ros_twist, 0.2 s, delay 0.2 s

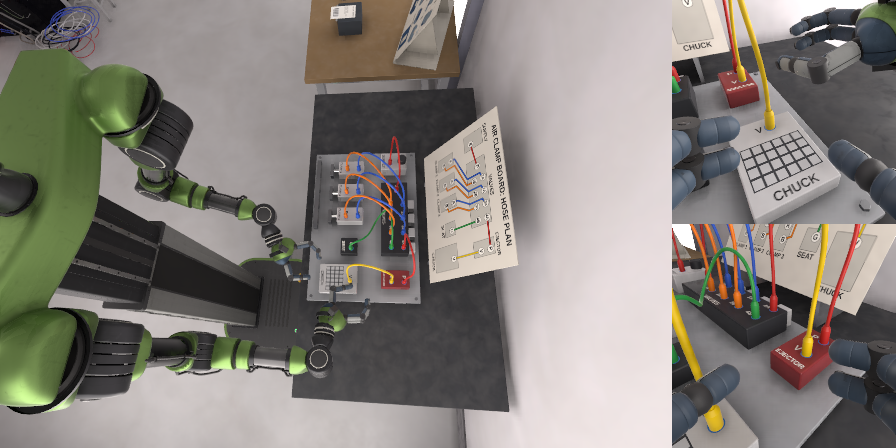R 498 -31 946, 68 69 -24, 72 -68 13, 56, tips 0 -37 135, 12 36 136, -12 36 136. L 349 48 940, 87 -40 -28, -45 -89 -13, 56, tips 0 37 135, 12 -36 135, -12 -36 136. Base. Camera 553 -176 2014, -12 33 -94, 99 5 -11

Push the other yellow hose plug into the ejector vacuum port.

right_twist: {linear: {x: -0.002, y: 0.001, z: 0.001}, angular: {x: 0.00, y: 0.00, z: 0.00}}
right_gripper: {position: 0.057}
right_thumb: {thumb_x: 0.000, thumb_y: 0.000, thumb_z: 0.000}
right_index: {index_x: 0.000, index_y: 0.000, index_z: 0.000}
right_middle: {middle_x: 0.000, middle_y: 0.000, middle_z: 0.000}
left_twist: {linear: {x: -0.002, y: 0.000, z: 0.001}, angular: {x: 0.00, y: 0.00, z: 0.00}}
left_gripper: {position: 0.056}
left_thumb: {thumb_x: 0.000, thumb_y: 0.000, thumb_z: 0.000}
left_index: {index_x: 0.000, index_y: 0.000, index_z: 0.000}
left_middle: {middle_x: 0.000, middle_y: 0.000, middle_z: 0.000}
cmd_vel: {linear: {x: 0.000, y: 0.000}, angular: {z: 0.00}}
